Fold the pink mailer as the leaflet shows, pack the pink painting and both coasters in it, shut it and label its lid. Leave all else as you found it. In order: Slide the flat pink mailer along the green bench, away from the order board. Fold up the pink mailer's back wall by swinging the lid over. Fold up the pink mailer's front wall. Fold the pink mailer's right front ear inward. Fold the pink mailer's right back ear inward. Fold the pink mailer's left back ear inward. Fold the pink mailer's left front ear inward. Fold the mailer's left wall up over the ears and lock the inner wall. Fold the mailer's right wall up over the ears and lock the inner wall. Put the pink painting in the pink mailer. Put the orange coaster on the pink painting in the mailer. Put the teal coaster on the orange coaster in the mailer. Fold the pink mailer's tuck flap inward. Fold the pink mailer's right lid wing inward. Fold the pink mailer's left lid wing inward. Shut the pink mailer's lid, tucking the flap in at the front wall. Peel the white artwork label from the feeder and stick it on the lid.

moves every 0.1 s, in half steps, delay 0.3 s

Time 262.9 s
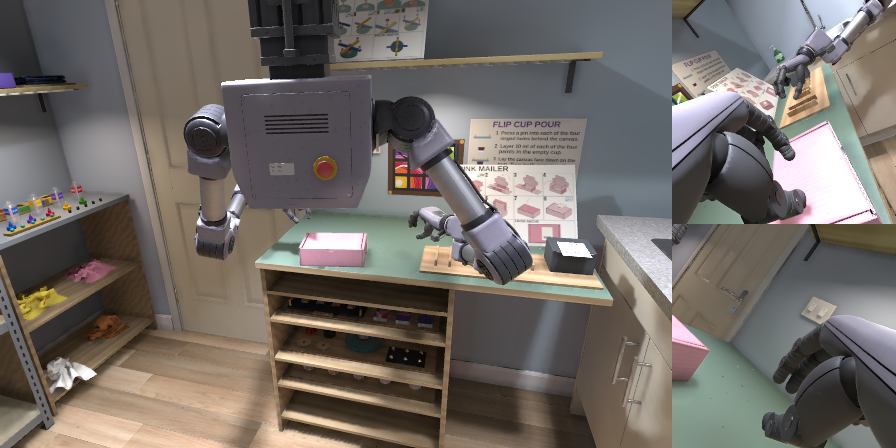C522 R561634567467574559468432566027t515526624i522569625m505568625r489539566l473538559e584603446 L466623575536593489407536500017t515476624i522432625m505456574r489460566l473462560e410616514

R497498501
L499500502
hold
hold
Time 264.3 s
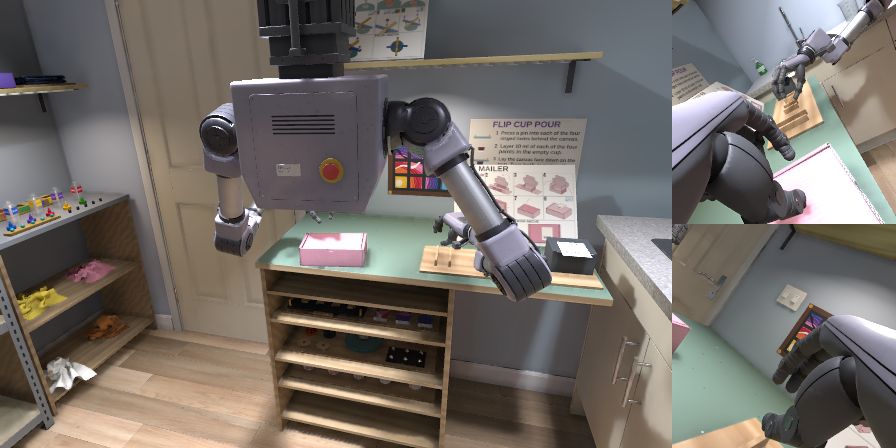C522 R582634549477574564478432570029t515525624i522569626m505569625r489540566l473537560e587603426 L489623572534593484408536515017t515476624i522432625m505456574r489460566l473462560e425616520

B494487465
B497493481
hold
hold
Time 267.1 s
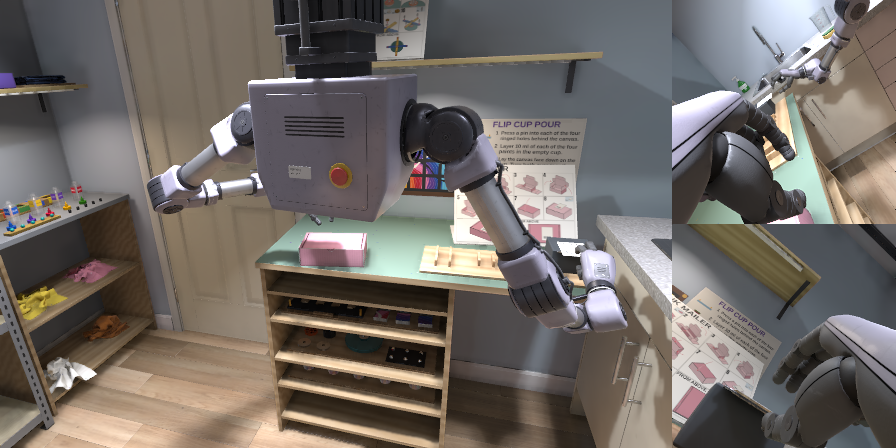C522 R667639511527531591509405530029t515525624i522569626m505569625r489540566l473537560e594610425 L486614544533594492409534523017t515476624i522432625m505456574r489460566l473462560e383581515

hold
R500500500
hold
hold
R506502522
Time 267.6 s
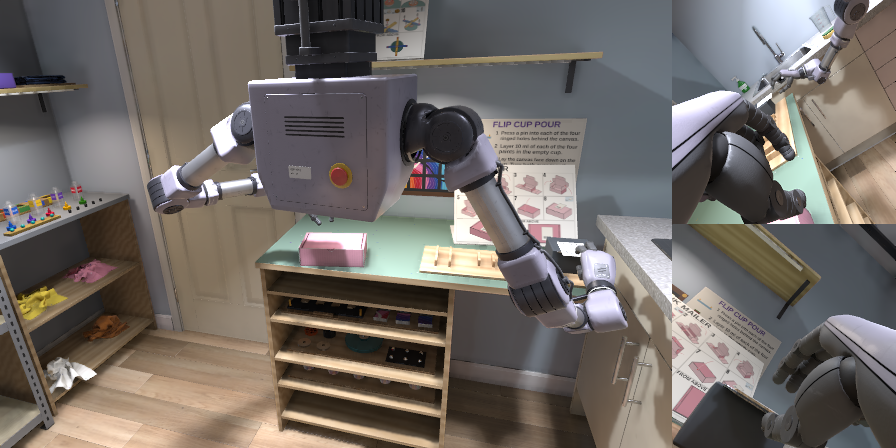C522 R667639512527531591509405530029t515525624i522569626m505569625r489540566l473537560e594610425 L486614544533594492409534523017t515476624i522432625m505456574r489460566l473462560e383581515

R514506542
R514504549
R511504538
R509504530
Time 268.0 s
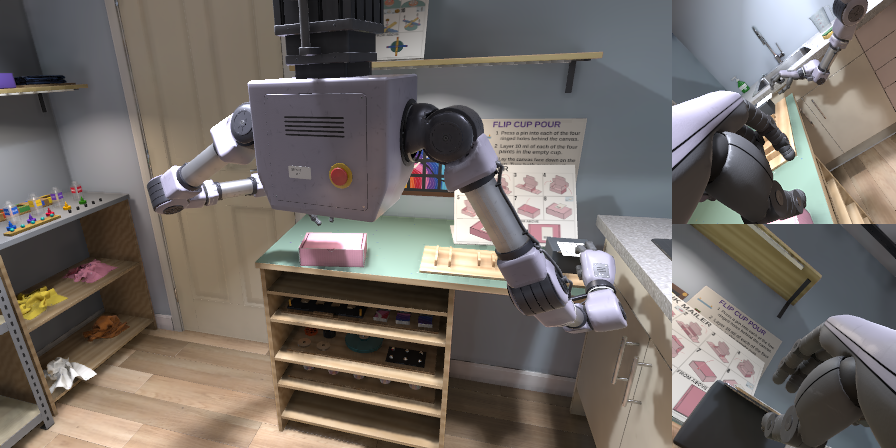C522 R668639514527531591509405530029t515525624i522569626m505569625r489540566l473537560e594610427 L486614544533594491409534523017t515476624i522432625m505456574r489460566l473462560e383581515

R506504526
R505502516
hold
hold
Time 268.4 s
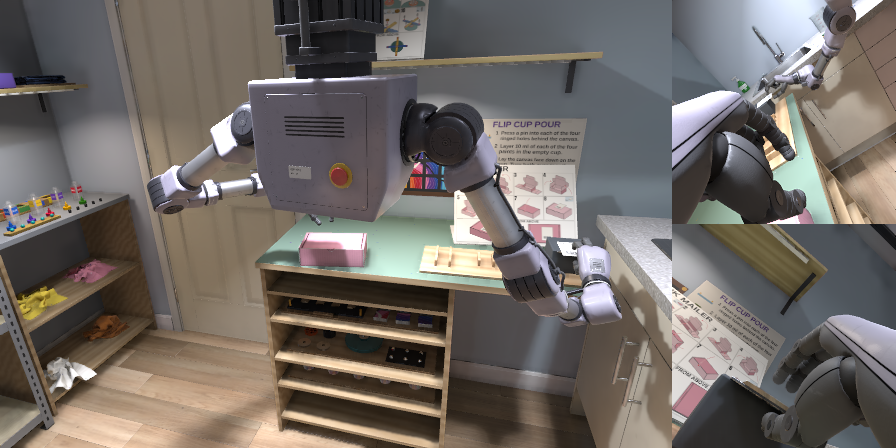C522 R670640522527531591509405530029t515525624i522569626m505569625r489540566l473537560e596611438 L486614544533594492409534523017t515476624i522432625m505456574r489460566l473462560e383581515

hold
Rt500501500i500497499m500499500
Rt500504500i499494499m500496500
hold
Rt500504500i500496500m500496500
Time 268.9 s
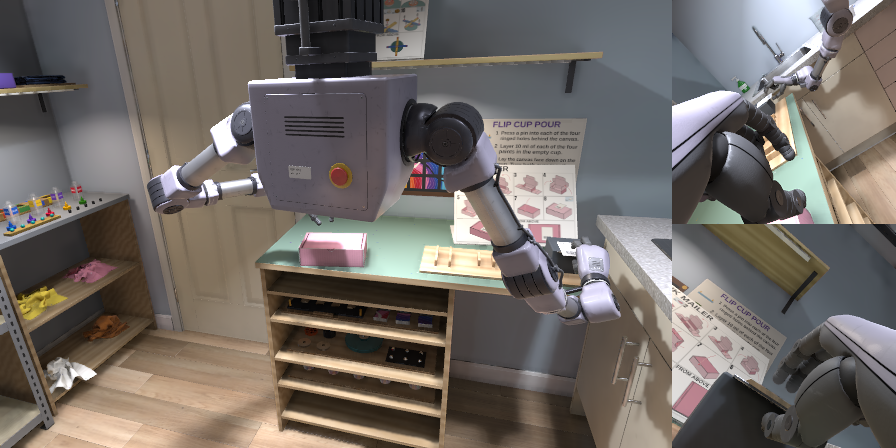C522 R671640523527531591509405530029t515525624i522569626m505569625r489540566l473537560e597610441 L486614544533594492409534523017t515476624i522432625m505456574r489460566l473462560e383581515

Rt500503500i500497500m500496500
Rt500503500i500497500m500496500
Rt500503500i500496500m500496500
Rt500503500m500496500
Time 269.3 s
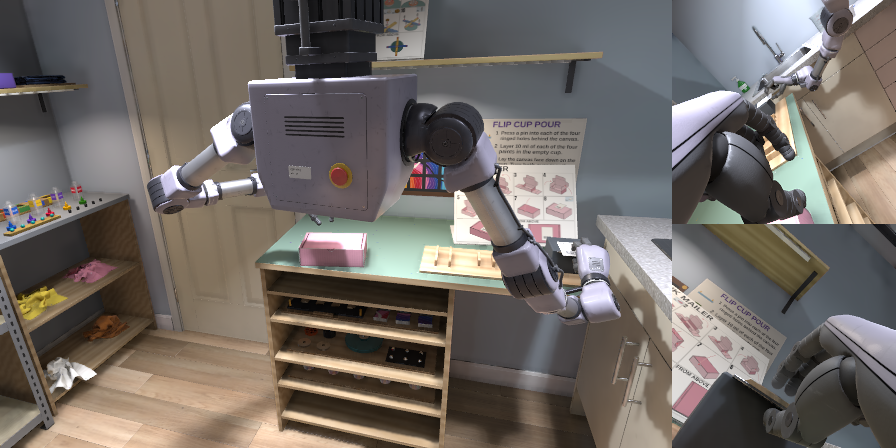C522 R671640523527531591509405530019t515529624i522563625m505564625r489540566l473537560e597610441 L486614544533594492409534523017t515476624i522432625m505456574r489460566l473462560e383581515

Rt500503500i500496500m500496500
Rt500503500i500496500m500496500
Rt500503500i500496500m500496500
Rt500503500i500496500m500495500
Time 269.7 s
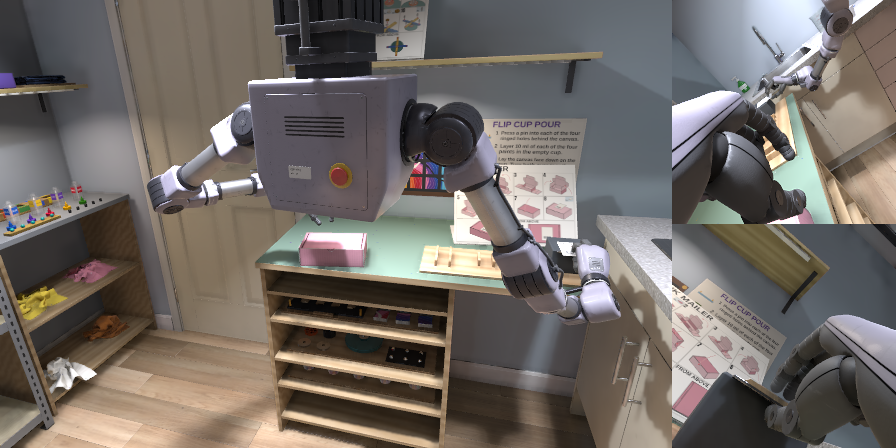C522 R671640523527531591509405530011t515533624i521559625m505559625r489540566l473537560e597610441 L486614544533594492409534523017t515476624i522432625m505456574r489460566l473462560e383581515

Rt500503500i500496500m500495500
Rt500503500i500496500m500496500
Rt500504500i500501500m500501500
Ri500501500
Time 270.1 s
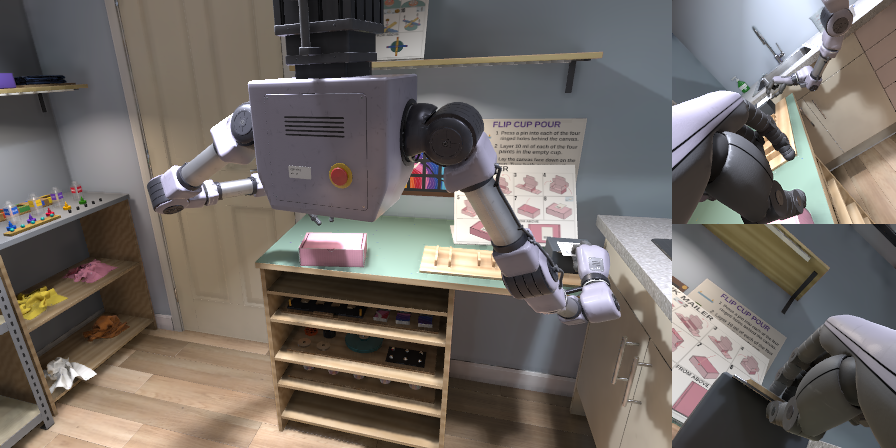C522 R671640523527531591509405530003t515536624i521554625m505554625r489540566l473537560e597610441 L486614544533594492409534523017t515476624i522432625m505456574r489460566l473462560e383581515

Rt500504500
Rt500502500i500498500m500499500
Rt500506498i500495498m500495498r500500499l500500499
Rt501512495i499492497m500492496r500500497l500500497
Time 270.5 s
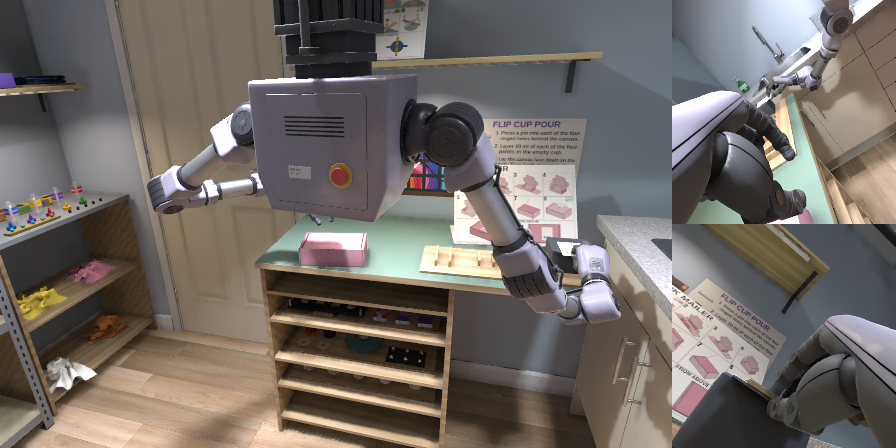C522 R671640523527531591509405530001t515539624i521554626m505555626r489540566l473537560e597610441 L486614544533594492409534523017t515476624i522432625m505456574r489460566l473462560e383581515

Rt502517493i499490496m500491495
Rr500500497l500500497
R498498499500498500500t502515494r500500497l500500498
R497488496l500500498
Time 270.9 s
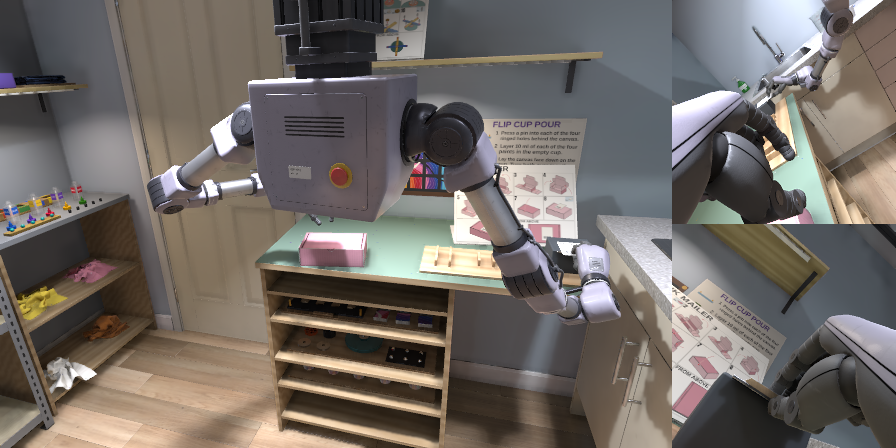C522 R671640523527531591509405530000t515540624i521553625m505553625r489541564l473537558e597610441 L486614544533594492409534523017t515476624i522432625m505456574r489460566l473462560e383581515

R495478488r500500497l500500498
R488470471501500498500l500501498
R485466456m500493497r500501497l500501498
R486462451l500501498
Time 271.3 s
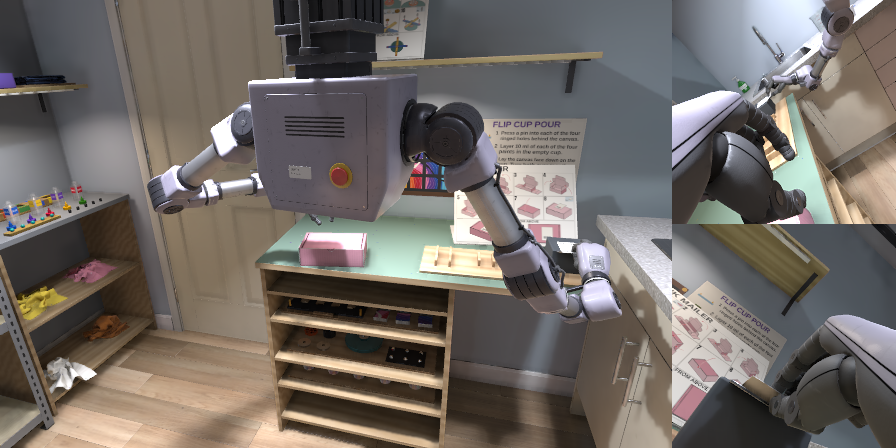C522 R671638523526531591508405530000t515542623i521552625m505553625r489541560l473537555e597610440 L487614545533594492409534523017t515476624i522432625m505456574r489460566l473462560e383581515

R486454458502500501500
R488438480r500501499l500501499
R489436499503500499500
R494464503
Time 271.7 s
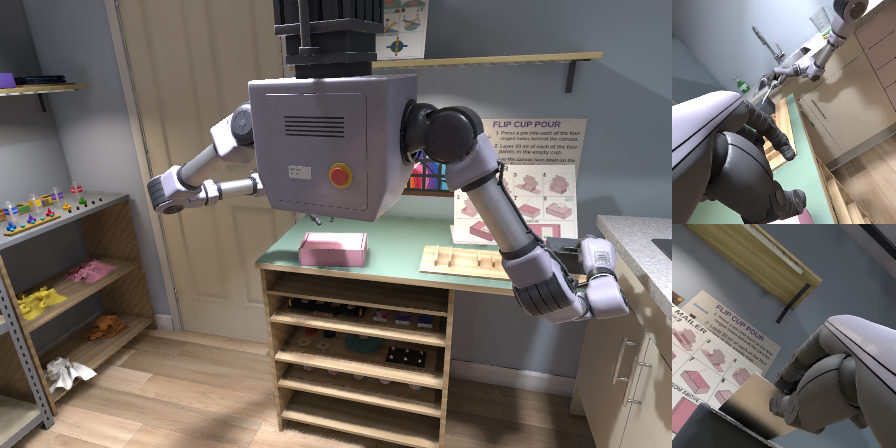C522 R668631514526531591508405530000t515542623i521553625m505552625r488541557l473538552e596609423 L486614544533594491409534523017t515476624i522432625m505456574r489460566l473462560e383581515

Rr500501499l500501499 L500500500
R500500500
hold
B500501500
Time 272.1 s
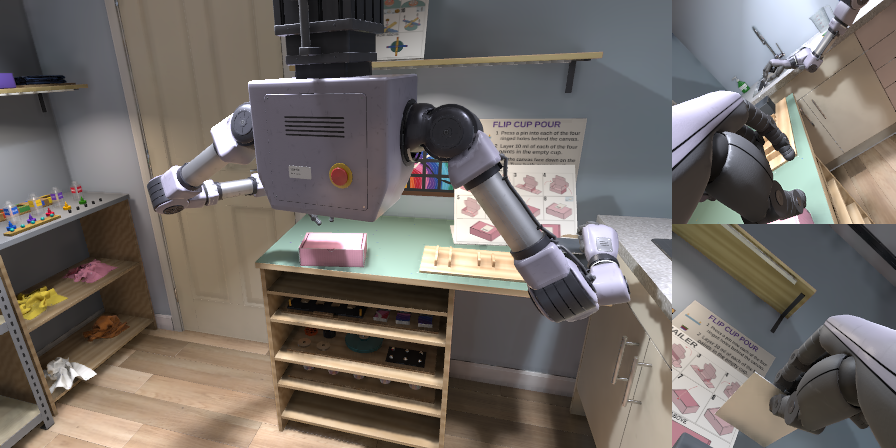C522 R666621513527530592508405529000t515542623i521553625m505552625r488542556l472539552e598603412 L486614544533594491409534523017t515476624i522432625m505456574r489460566l473462560e383581515

B499505501
B497511502
B495519503
B493526504
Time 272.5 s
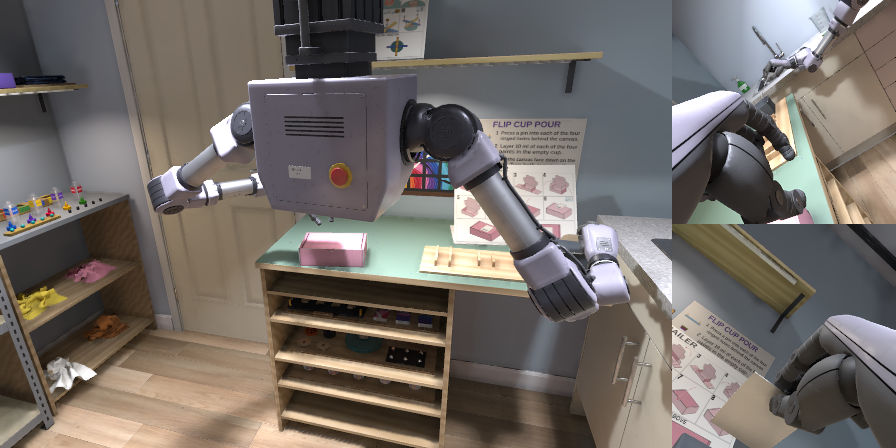C522 R666621513527530592508404529000t515542623i521553625m505552625r488543556l472540551e598604412 L486614544533594492409534523017t515476624i522432625m505456574r489460566l473462560e383581515

B492532505
B491538506
B489544506
B487550507
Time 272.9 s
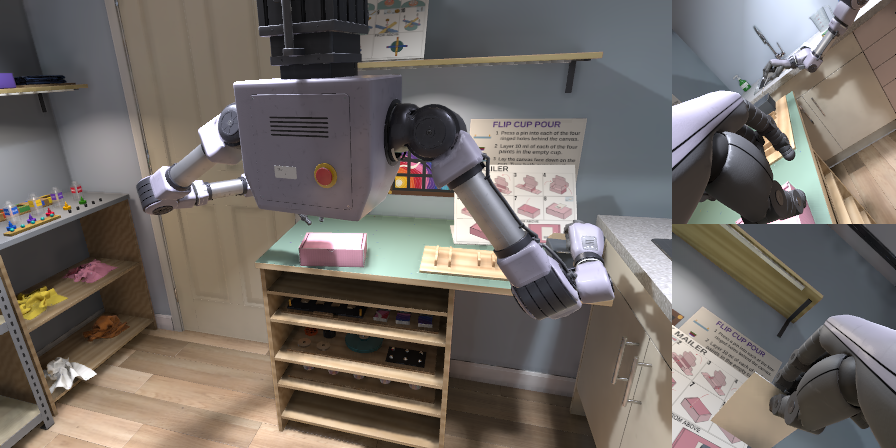C522 R656621517526530592507404529000t515542623i521553625m505552625r488543556l472540551e591604414 L477614546533594492409534522017t515476624i522432625m505456574r489460566l473462560e375581516

B486553508
B485558509
B485561509
B484564510
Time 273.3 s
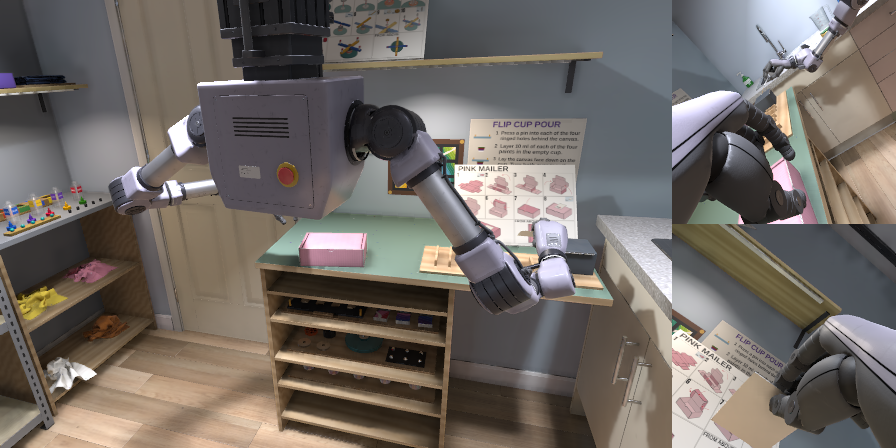C522 R636621524524530592507404529000t515542623i521553625m505552625r488543556l472540551e573604420 L455614550534594493408534521017t515476624i522432625m505456574r489460566l473462560e356581517

B483568511
B482570511
B482570510
B481572511
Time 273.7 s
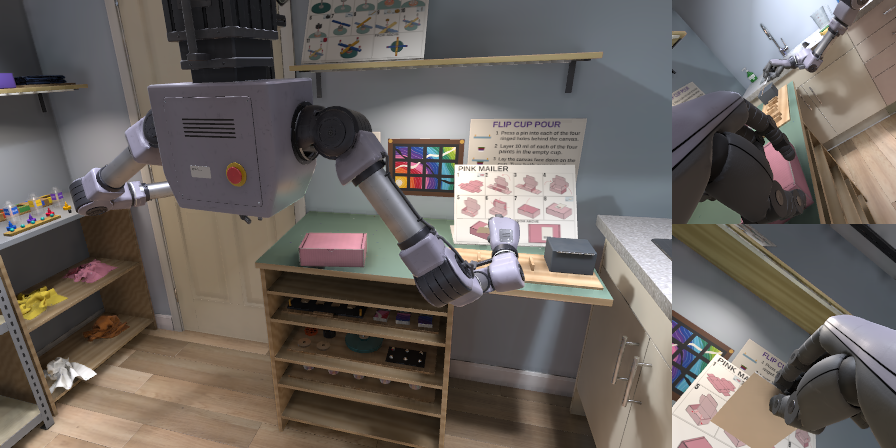C522 R607621534521530593506404529000t515542623i521553625m505552625r488543556l472540551e548604427 L426614554534594494408535518017t515476624i522432625m505456574r489460566l473462560e328581519

B482571511
B482571511
Rt502513495i499490496 B482568510
B483566510
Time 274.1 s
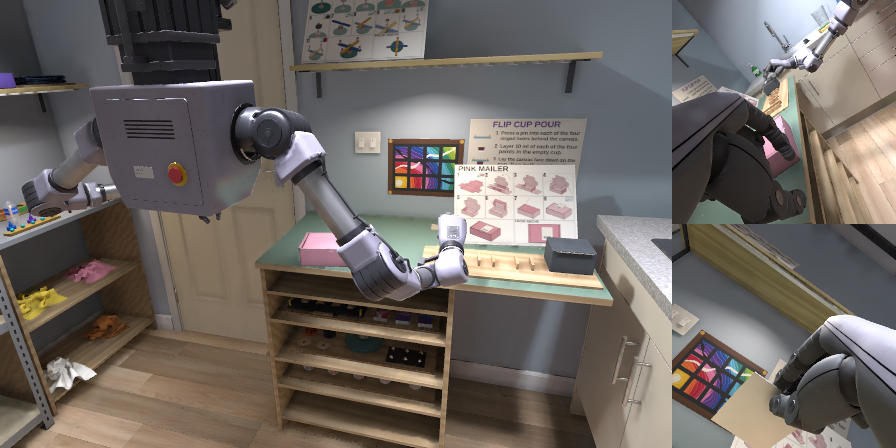C522 R573621543518530594505404529000t515542623i521553625m505552625r488543556l472540551e518604435 L392614558534594495407535515017t515476624i522432625m505456574r489460566l473462560e295581520

B483565510
R497502501502500501500 B485561509
R503498499 B485558509
B487552508
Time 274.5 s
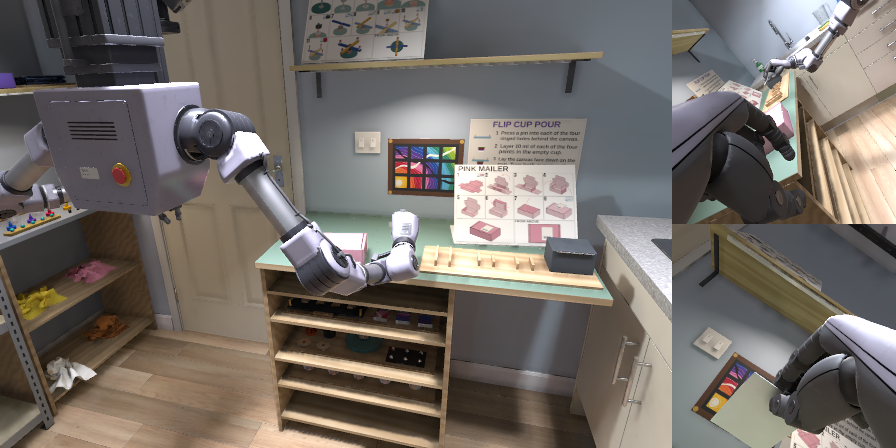C522 R540621552515530594504405529000t515542623i521553625m505552625r488543556l472540551e489604442 L359614561534594496407534512017t515476624i522432625m505456574r489460566l473462560e263581519

B488548507
B489543506
B491536506
B492531505
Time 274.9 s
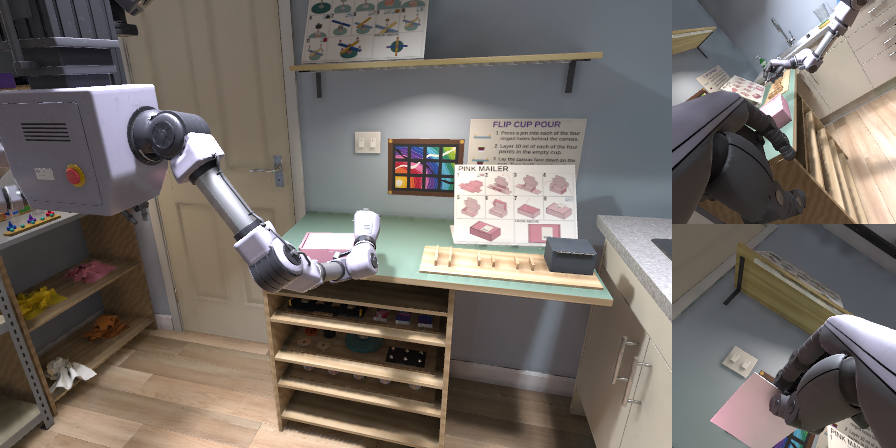C522 R514621558513529595504404529000t515542623i521553625m505552625r488543556l472540551e464604447 L332614562534594497407534510017t515476624i522432625m505456574r489460566l473462560e236581518

B494524504
B496517502
B497510501
hold
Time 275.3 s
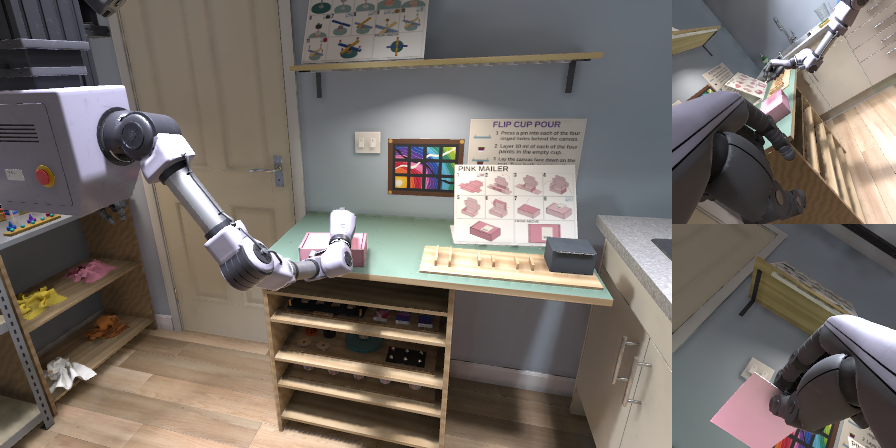C522 R497621562511529595503404529000t515542623i521553625m505552625r488543556l472540551e447604450 L315614563534594497406534508017t515476624i522432625m505456574r489460566l473462560e219581517

hold
hold
hold
hold
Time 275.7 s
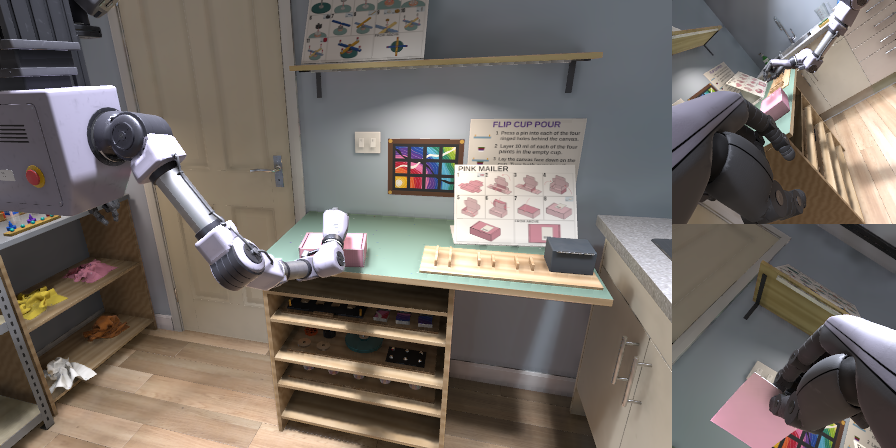C522 R493621562511529595503404529000t515542623i521553625m505552625r488543556l472540551e442604451 L311614563534594497406534508017t515476624i522432625m505456574r489460566l473462560e213581517

hold
R494522515503500499500
R490542531504500500500
R483550539504500500500
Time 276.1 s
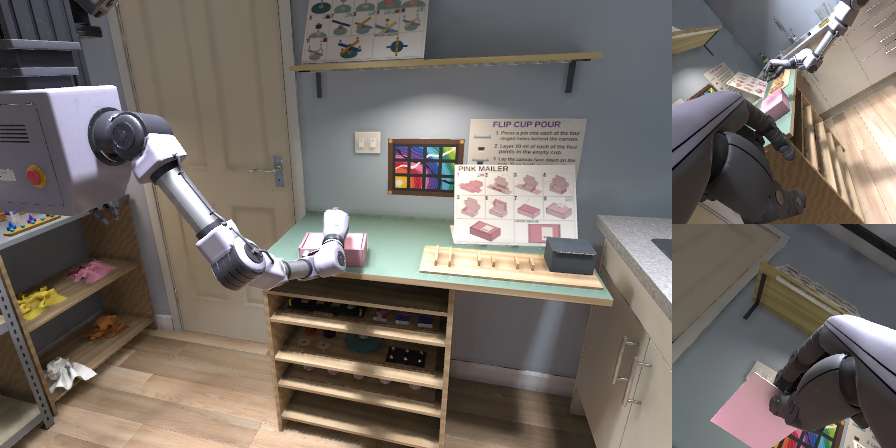C522 R493621562511529595503404529000t515542623i521553625m505552625r488543556l472540551e443604451 L311614563534594497406534508017t515476624i522432625m505456574r489460566l473462560e214581517

R487546532
R493538517
R497530505496498500500
R499524497487498502500
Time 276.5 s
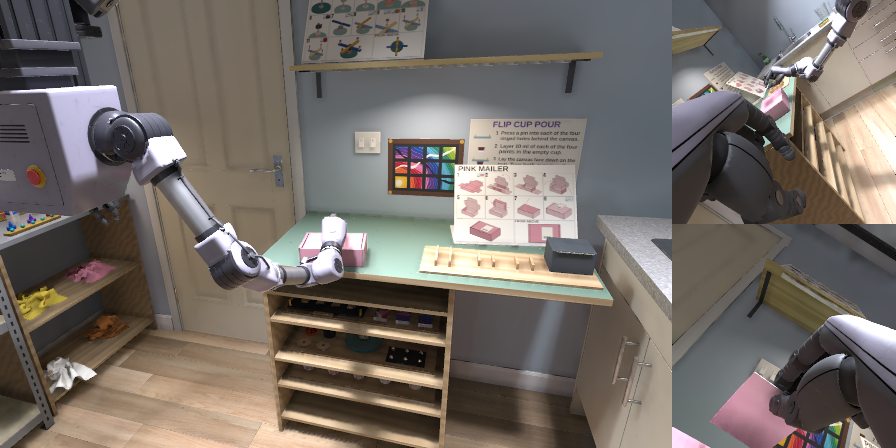C522 R491629568511526596503404526000t515542623i521553625m505552625r488543556l472540551e437610461 L311614563534594497406534508017t515476624i522432625m505456574r489460566l473462560e214581517

R501522494480500503500
R499522493476500503500
R499520493478500502500
R500512496486500501500
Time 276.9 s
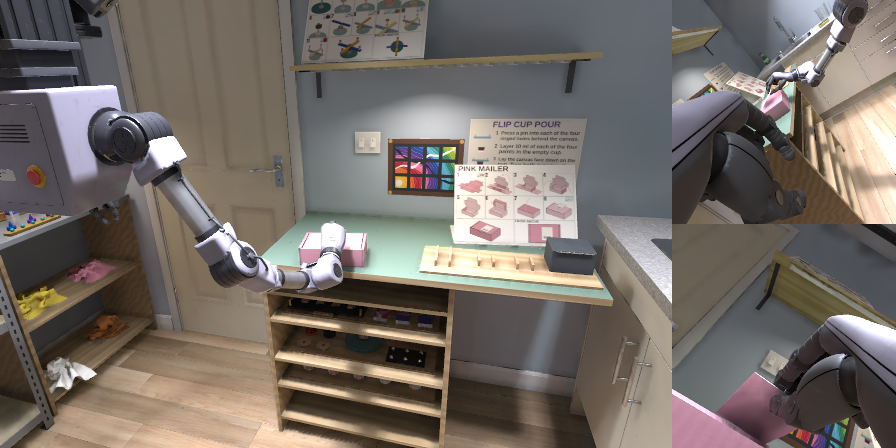C522 R490636569510532594504405532000t515542623i521553625m505552625r488543556l472540551e435611466 L311614563534594497406534508017t515476624i522432625m505456574r489460566l473462560e214581517

hold
hold
R502496505486500501500t502510497i499492497m500495498
R502492508471500503500t501503499i500497499m500498499
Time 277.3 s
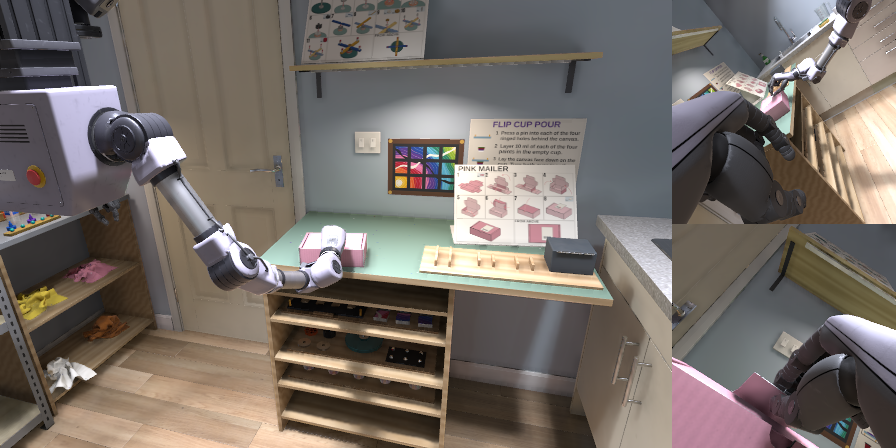C522 R490640568510544589505410544000t515542623i521553625m505552625r488543556l472540551e436610461 L311614563534594497406534508017t515476624i522432625m505456574r489460566l473462560e214581517

R504488509466500504500t500500499i500501500m500501500
R501490510466500504500t500499500
R500492512464500503500i500501500m500501500
R500492512464500503500t500499500i500501500m500501500
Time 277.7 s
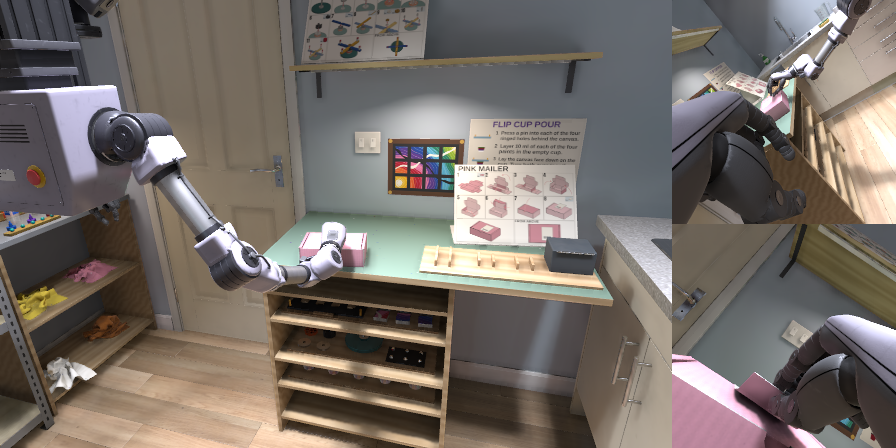C522 R490639569509556583506417555000t515541624i521553625m505552625r488543556l472540551e438608458 L311614563534594497406534508017t515476624i522432625m505456574r489460566l473462560e214581517

R502492513466500504500t500497500i500503500m500503500
R501494514465500506500t500492500i501508500m500508500r500499503l500499502
R501496514463500505500t500486500i501511500m500511500r500498506l501498505
R500500513464498503500t500482500i501512500m500512500r500497507l501498506
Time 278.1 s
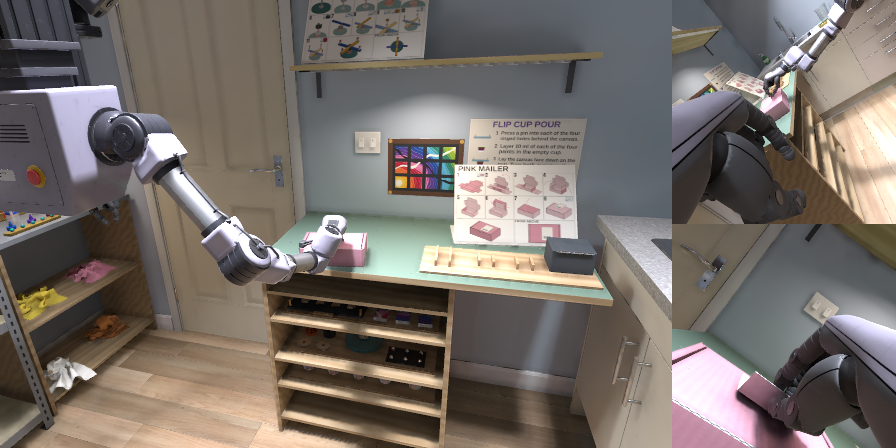C522 R490638570507576565508434575000t515540623i521554625m505554625r488543556l472540551e445603455 L311614563534594497406534508017t515476624i522432625m505456574r489460566l473462560e214581517

R501502514463498505500t500480500i501511500m500511500r500498506l500499505
R502504513465500506500t500484499r500499504l500500504
R503504511463500505500t500489499m500504500
R502504508463500505500t500495500
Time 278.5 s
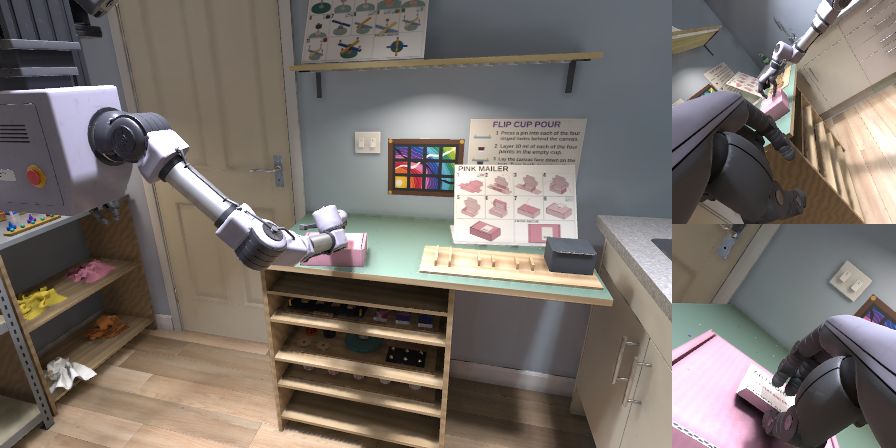C522 R490638573505590544509456589028t515523624i522567625m505567625r489540562l473538556e454596458 L311614563534594497406534508017t515476624i522432625m505456574r489460566l473462560e214581517

R502504508463500505500t500499501r500500501
R501506507464500503500t499503501
R501508507464500503500t499505501
R501506507464500503500t499506500
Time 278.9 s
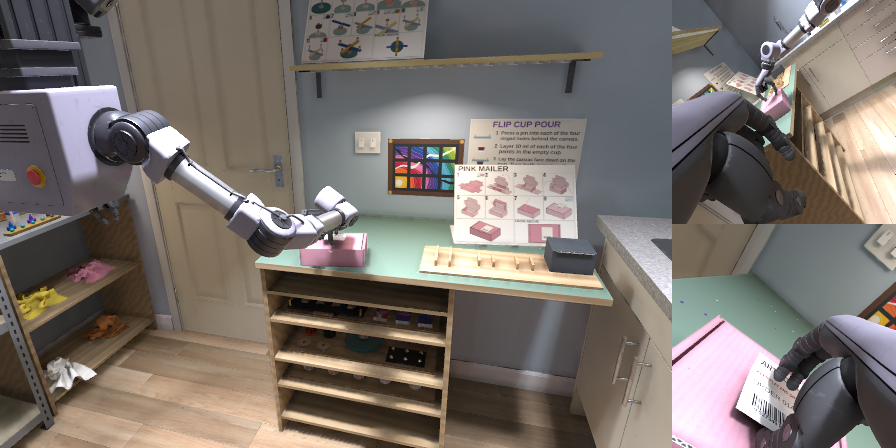C522 R491639574502598518510482598047t516510623i523572625m505572625r489540565l473538559e459592467 L311614563534594497406534508017t515476624i522432625m505456574r489460566l473462560e214581517

R501506507464500503500t500506500
R502508505467500502500t500506500
R499508502478500502500t501506500i500497500m500497500
R499508497490500501500t501513498i499494499m500493498r500500497l500500498
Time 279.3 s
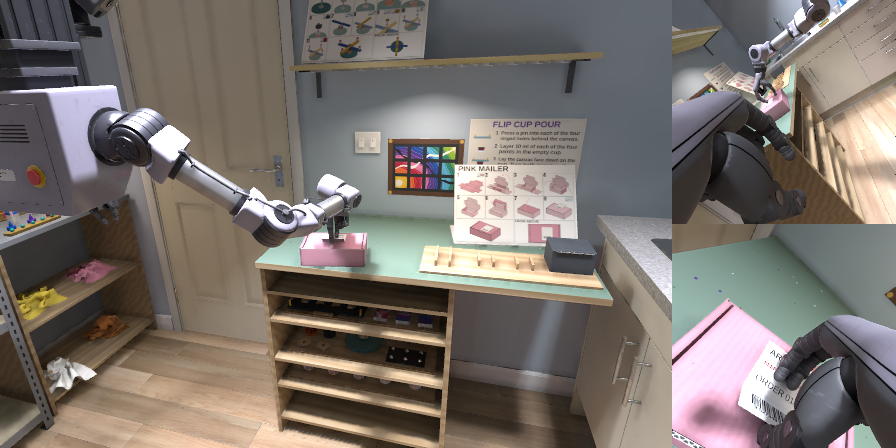C522 R491641575499600492511508599042t515516624i523572625m505572625r489540566l473538559e459592480 L311614563534594497406534508017t515476624i522432625m505456574r489460566l473462560e214581517

R498510495t501517496i499492498m500492497
Rt501511498i500496499m500496498r500500497l500500497
Rt500504500i500497500m500497500r500500497
R498502499t500497501i500501501m500501501
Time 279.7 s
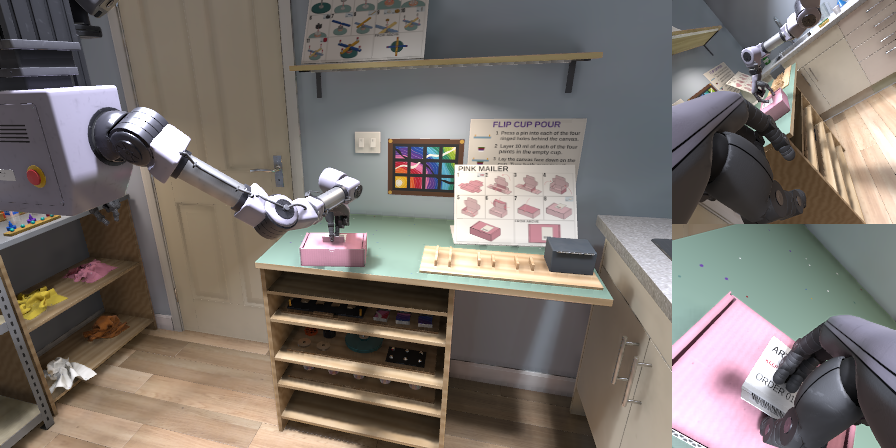C522 R491641575497598479511521597028t515524623i522567624m505567624r489540564l473538558e458591489 L311614563534594497406534508017t515476624i522432625m505456574r489460566l473462560e214581517

R497502496t500489503i501510503m500510503r500500501l500500501
R497502494t500478502i502521502m500522502r500500504l500500503
R496502491503500499500t500474501i503528501m500525501r500500505l500500503
R497504489503500499500t499477500i503529501m500524501
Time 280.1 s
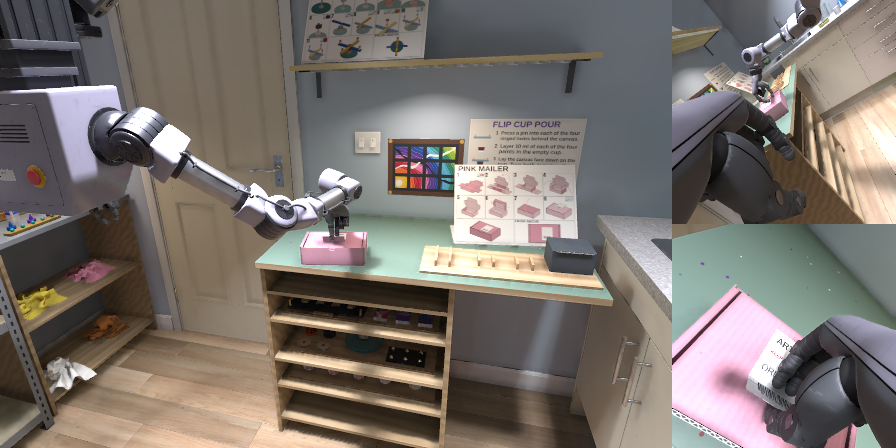C522 R491641575497598479511521597019t515530623i522563624m505565623r489540561l473538556e458591489 L311614563534594497406534508017t515476624i522432625m505456574r489460566l473462560e214581517

R497510489503500499500t499490499i502523499m500518500
R496512491503500499500i502519498m500512500
R496514491502500501500t500499500i502516498m500508500
R497514489502500501500m500503501
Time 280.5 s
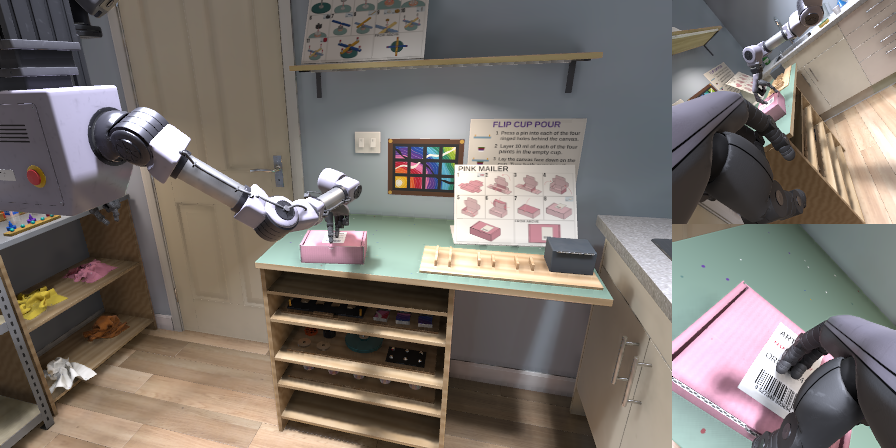C522 R491640573498598482511518598069t515503624i524585626m505590625r489540566l473538559e458591486 L311614563534594497406534508017t515476624i522432625m505456574r489460566l473462560e214581517

R495512488502500501500i501505499
R495512488502500501500i500501500m500500502
R495512488502500501500i499492501m500497502
R496512486i499490501m500495502
